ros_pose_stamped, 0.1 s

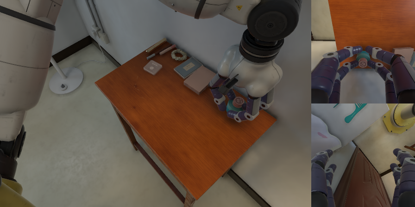R 344 -647 208, 0 0 -100, 0 100 0, 202, tips 29 -117 235, 29 116 235, -29 116 235, -29 -116 235. L 704 461 65, 0 0 -100, -58 81 0, 8, tips 30 19 231, 29 -15 229, -29 -28 233, -29 28 234. Camera 474 119 652, -4 55 -84, 99 -8 -9
right_pose: {position: {x: 0.3444, y: -0.6474, z: 0.2080}, orientation: {x: 0.000, y: 1.000, z: 0.000, w: 0.000}}
right_gripper: {position: 0.2017}
right_thumb: {thumb_x: 0.0295, thumb_y: -0.1166, thumb_z: 0.2347}
right_index: {index_x: 0.0295, index_y: 0.1164, index_z: 0.2347}
right_middle: {middle_x: -0.0295, middle_y: 0.1164, middle_z: 0.2347}
right_ring: {ring_x: -0.0295, ring_y: -0.1164, ring_z: 0.2347}
left_pose: {position: {x: 0.7038, y: 0.4608, z: 0.0654}, orientation: {x: 0.304, y: -0.953, z: -0.001, w: 0.002}}
left_gripper: {position: 0.0079}
left_thumb: {thumb_x: 0.0297, thumb_y: 0.0189, thumb_z: 0.2308}
left_index: {index_x: 0.0295, index_y: -0.0146, index_z: 0.2295}
left_middle: {middle_x: -0.0295, middle_y: -0.0281, middle_z: 0.2335}
left_ring: {ring_x: -0.0295, ring_y: 0.0282, ring_z: 0.2337}

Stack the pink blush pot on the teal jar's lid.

right_pose: {position: {x: 0.3449, y: -0.6473, z: 0.2078}, orientation: {x: 0.000, y: 1.000, z: 0.000, w: 0.000}}
left_pose: {position: {x: 0.7041, y: 0.4609, z: 0.0657}, orientation: {x: 0.304, y: -0.953, z: 0.001, w: 0.001}}
left_gripper: {position: 0.0075}
left_thumb: {thumb_x: 0.0297, thumb_y: 0.0188, thumb_z: 0.2307}
left_index: {index_x: 0.0295, index_y: -0.0150, index_z: 0.2294}
left_middle: {middle_x: -0.0295, middle_y: -0.0140, middle_z: 0.2287}
left_ring: {ring_x: -0.0295, ring_y: 0.0139, ring_z: 0.2287}
